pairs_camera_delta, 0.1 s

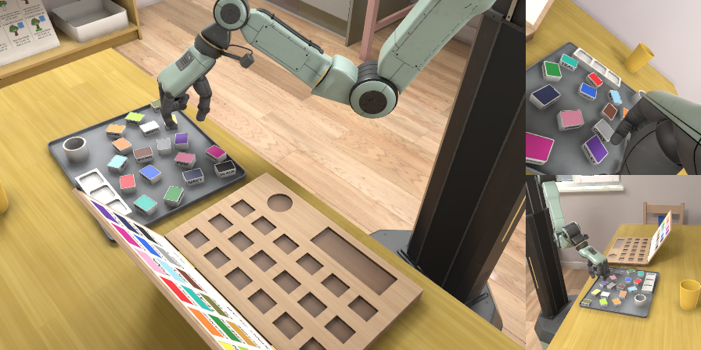R -173 -127 1127, -4 68 73, -89 31 -34, 28, tips 20 23 149, 20 89 150, 8 52 89, -13 48 80. Base. Camera 1607, 0 -73 -68

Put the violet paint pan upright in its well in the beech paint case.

position x=-1 y=+3 z=-3 rotation rx=+1.5 ry=-6.9 rz=-5.8 grip=+1 thumb thumb_x=+0 thumb_y=+0 thumb_z=+0 index index_x=+0 index_y=+0 index_z=+0 middle middle_x=+0 middle_y=+0 middle_z=+1 ring ring_x=+0 ring_y=+0 ring_z=-1
